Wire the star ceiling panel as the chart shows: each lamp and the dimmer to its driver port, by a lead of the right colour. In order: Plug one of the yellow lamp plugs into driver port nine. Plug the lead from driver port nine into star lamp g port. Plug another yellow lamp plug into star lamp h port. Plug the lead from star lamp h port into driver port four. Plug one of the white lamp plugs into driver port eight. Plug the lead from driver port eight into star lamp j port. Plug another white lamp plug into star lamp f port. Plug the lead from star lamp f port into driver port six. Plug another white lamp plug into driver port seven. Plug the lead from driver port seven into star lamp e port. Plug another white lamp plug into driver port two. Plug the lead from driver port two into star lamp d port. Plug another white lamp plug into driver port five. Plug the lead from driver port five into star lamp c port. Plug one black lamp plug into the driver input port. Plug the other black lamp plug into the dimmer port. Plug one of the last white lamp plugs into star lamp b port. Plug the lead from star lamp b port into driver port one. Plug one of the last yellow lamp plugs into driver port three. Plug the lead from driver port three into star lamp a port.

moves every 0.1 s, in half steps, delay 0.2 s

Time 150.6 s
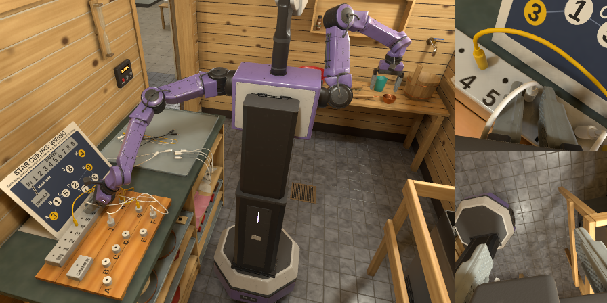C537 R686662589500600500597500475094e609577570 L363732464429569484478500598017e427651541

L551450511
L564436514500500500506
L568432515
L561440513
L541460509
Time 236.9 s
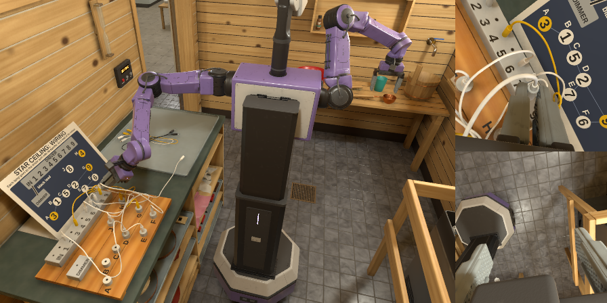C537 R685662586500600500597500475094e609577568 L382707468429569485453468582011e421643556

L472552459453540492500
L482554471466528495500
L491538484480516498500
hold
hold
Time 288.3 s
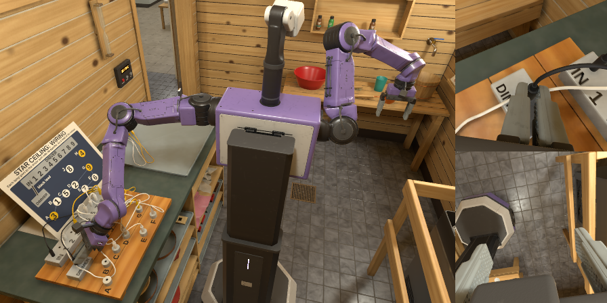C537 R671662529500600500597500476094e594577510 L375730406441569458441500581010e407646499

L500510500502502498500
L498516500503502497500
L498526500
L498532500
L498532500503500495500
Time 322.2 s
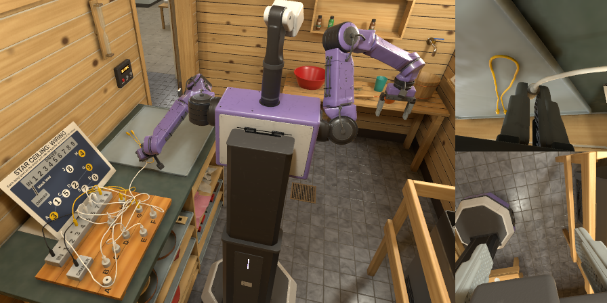C537 R670662529500600500597500476094e594577510 L401732547460577549418495443011e471653577

L461414362447554499500
L461410362449556499500
L462402365452554502500
L464402365456556503500
L463414361456558505500
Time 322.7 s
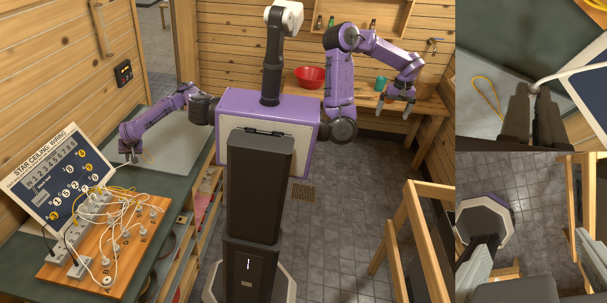C537 R670662529500600500597500476094e594577510 L393711518476593529403480485011e454659571

L461442350455562509500
L457470341454566512500
L456490337453568518500
L454498336454568525500
L456502337453568529500
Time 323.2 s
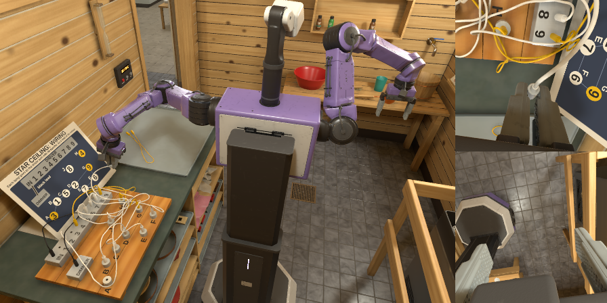C537 R670662529500600500597500476094e594577510 L386700491479597511407477529011e435653562

L457504341454566533500
L459510343451562536500
L458516347450560540500
L458530354450556542500
L461544358450552542500
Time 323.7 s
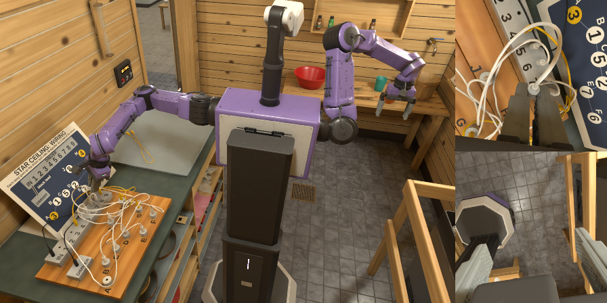C537 R670662529500600500597500476094e594577510 L377701458461592495438477575011e419650545

L467562372452546541500
L472576387455538537500
L478576415465526529500
L486566444475516519500
L492542470485508511500
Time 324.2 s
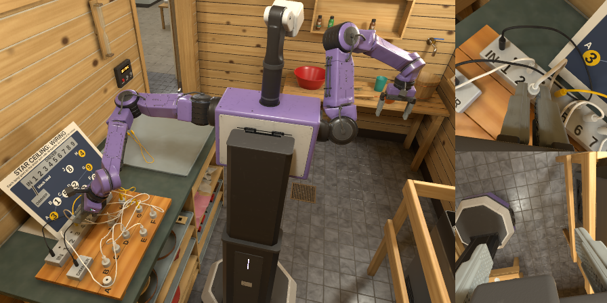C537 R670662529500600500597500476094e594577510 L370712432434574487473493596011e408644521

hold
hold
hold
hold
hold
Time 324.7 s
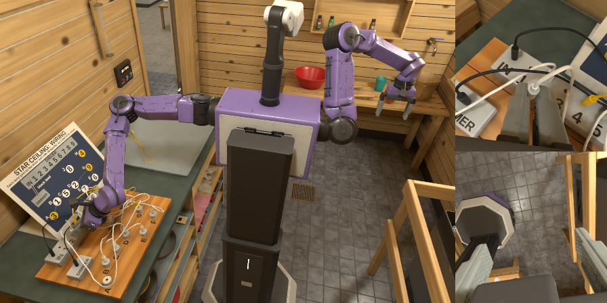C537 R670662529500600500597500476094e594577510 L369719426428568484478500598011e407643510

L494480499501500496500
L486460497502500492500
L475450494502500492500
L463458492
L449474489
L443492488
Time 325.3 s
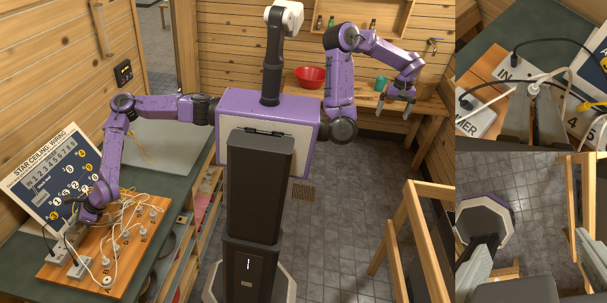C537 R670662529500600500597500476094e594577510 L366713426431571484478500598011e407643512

L444506486
L452520487
L465534492
L478546497
L488554499
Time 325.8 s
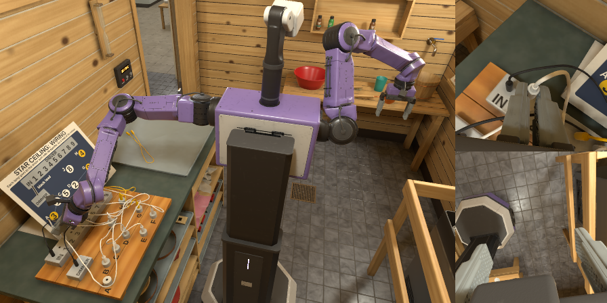C537 R670662529500600500597500476094e594577510 L355714423431571485478500598011e406642507

L496556499
L500554500
L502548500
L500538500
L500528500
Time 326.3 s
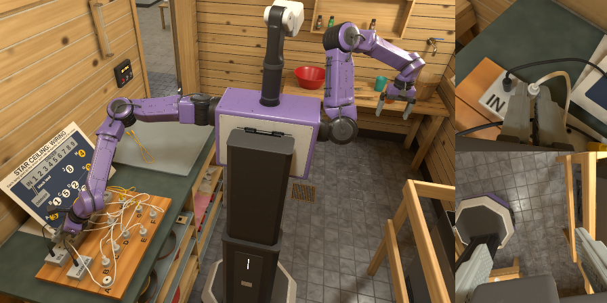C537 R670662529500600500597500476094e594577510 L353724423431571485478500598011e407643502

L500520502
L500518502
L500518500
L498518500500500498500
hold
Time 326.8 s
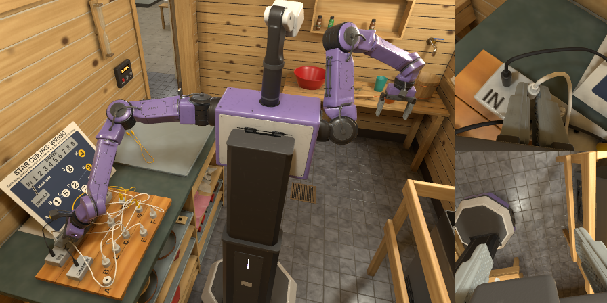C537 R670662529500600500597500476094e594577510 L353729423431571485478500598011e407643500

hold
L498506500
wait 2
L498510500
L498514500500500498500
L496520499
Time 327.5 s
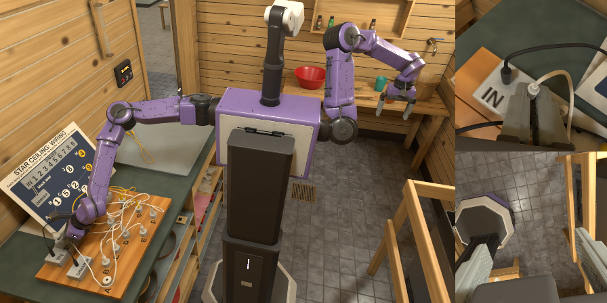C537 R671662529500600500597500476094e594577510 L353730423431571485478500598011e407644498

L496524499501500496500
L496524499
hold
hold
hold
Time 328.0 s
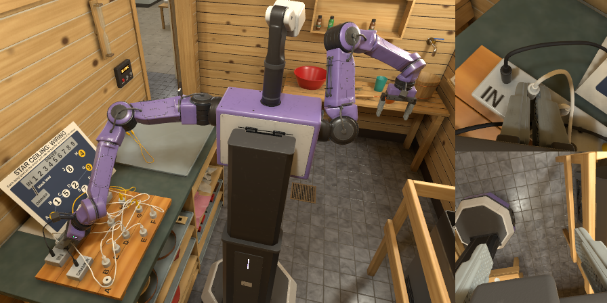C537 R671662529500600500597500476094e594577510 L353731423431571485478499598011e407644497

hold
L496518499499500496500
L496522499
hold
L496524499
hold
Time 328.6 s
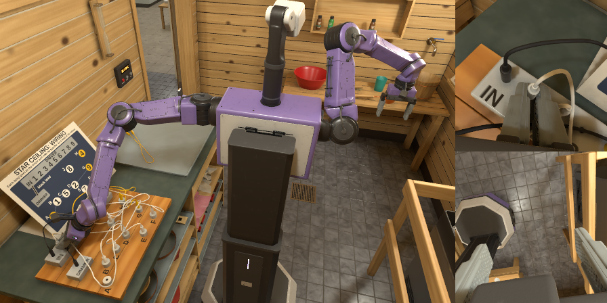C537 R671662529500600500597500476094e594577510 L353732423432572485478500598011e407644497

hold
L496514499
L498506500500498498500
L498502500500498500500
L500498500500500502500
L500496500
hold
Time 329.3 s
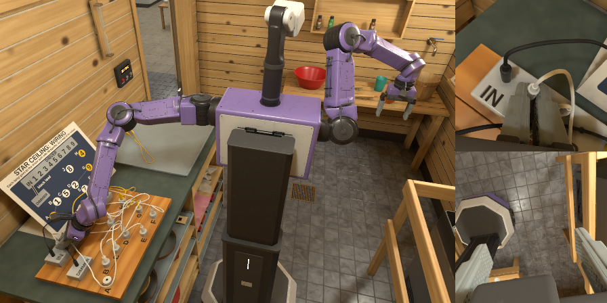C537 R670662529500600500597500476094e594577510 L353732423432572485478500598011e407644498

hold
hold
L500500500
L500502500500500502510
L500502500500500502506
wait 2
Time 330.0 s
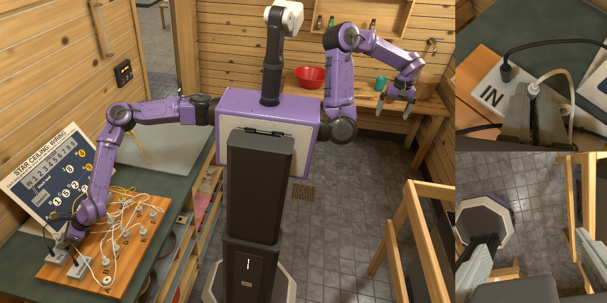C537 R670662529500600500597500476094e594577510 L353732423431571485478500598021e407644497

L502500500
L514488503
L529472506
L549450511
L564434516500500500507
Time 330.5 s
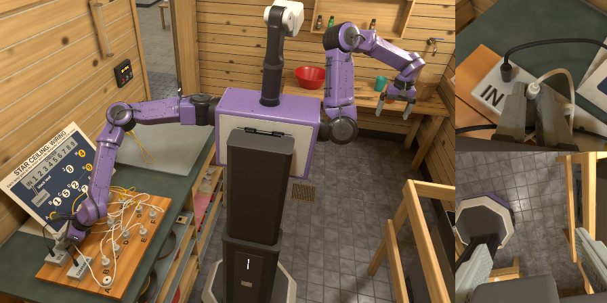C537 R670662529500600500597500476094e594577510 L354732423431571485478499598017e407644498

L566430515
L559438513
L539458507
hold
hold
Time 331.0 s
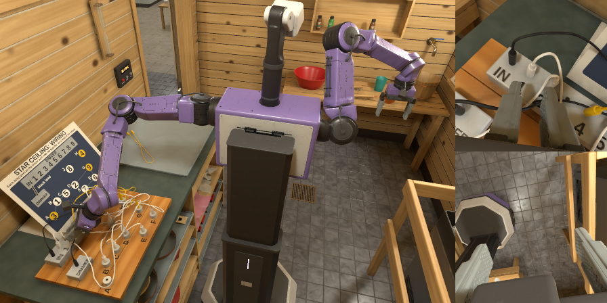C537 R670662529500600500597500476094e594577510 L365720426431571484478500598024e407643509

hold
hold
hold
hold
L500482510502498498500
L501460525506494499500
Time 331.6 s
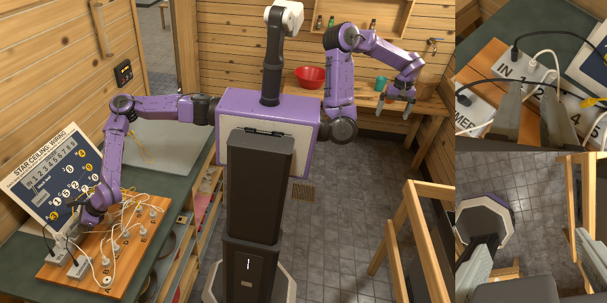C537 R670662529500600500597500476094e594577510 L368717426431571485478500598024e407643510

L500428555515488497500
L497408587523482497500
L498416622532476495500
L496438647538470494500
L497464661543466493500
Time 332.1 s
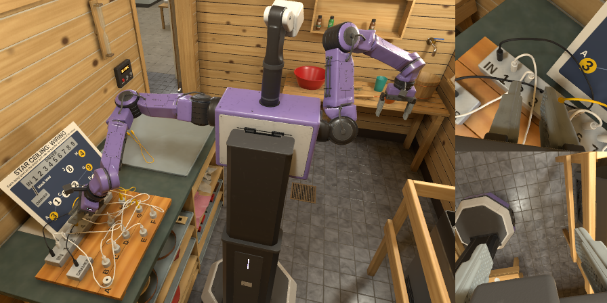C537 R670662529500600500597500476094e594577510 L368704438434574487469489595024e410646527

L498482667545464491500
L497492671545462491500
L497498673545460489500e598508612
L498498676545460489500e604498603
L498500676543460489500e605492589
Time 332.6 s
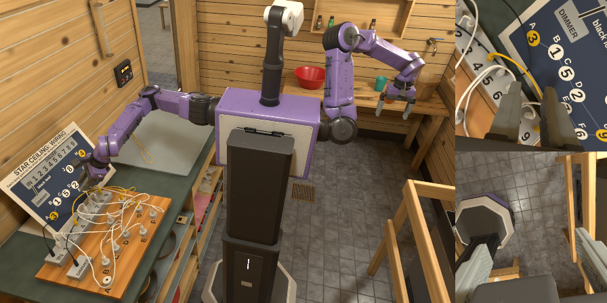C537 R670662529500600500597500476094e594577510 L367699468440580493448468579024e423653550

L498500676542460487500e605494574
L497508671542458487500
L497534663538460486500
L497562653536462487500
L498572649534464487500
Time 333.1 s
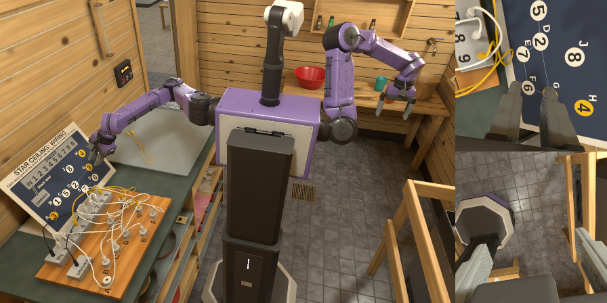C537 R670662529500600500597500476094e594577510 L367701507449586502423454545024e448652570

L500562651532462485500
L500538660534460483500
L500518668534458483500
L500504670535456481500e544480514
L499500672533454481500
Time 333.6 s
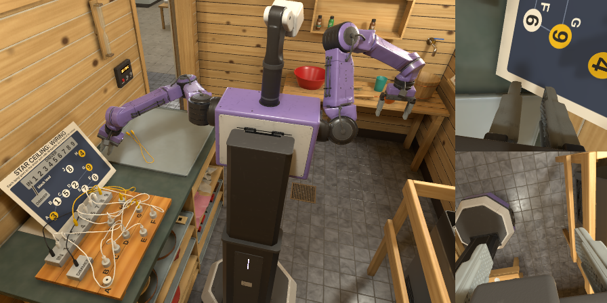C537 R670662529500600500597500476094e594577510 L366712535456590509412455514024e459652575

L499500672531454478500
L497500671531454478500
L497502671531454478500
L498506669529454478500
L500518668530454476500
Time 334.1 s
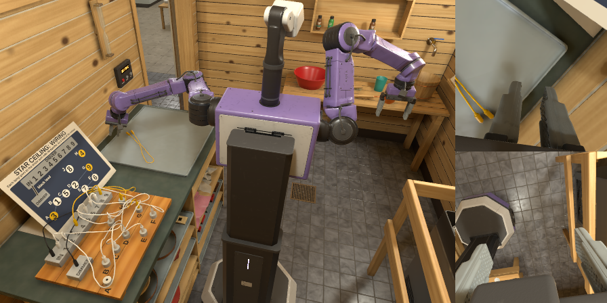C537 R670662529500600500597500476094e594577510 L366712571465592517408470476024e466648577

L499536662528456475500
L498566649526458477500
L498586631521464480500
L499590596516472485500
L500576564512482490500
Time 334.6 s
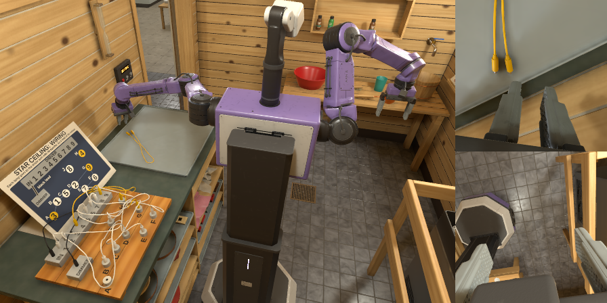C537 R670662529500600500597500476094e594577510 L365721607475594525419494442024e459653574

L501548531
hold
hold
L498502500
hold
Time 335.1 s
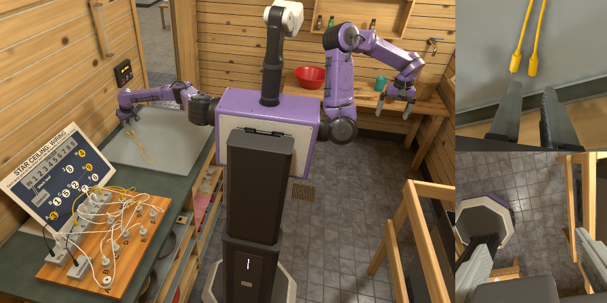C537 R670662529500600500597500476094e594577510 L365731615477593527423500436024e454658572

hold
hold
L498514502508498508494
L497530503518494518500
L497538505527492524500
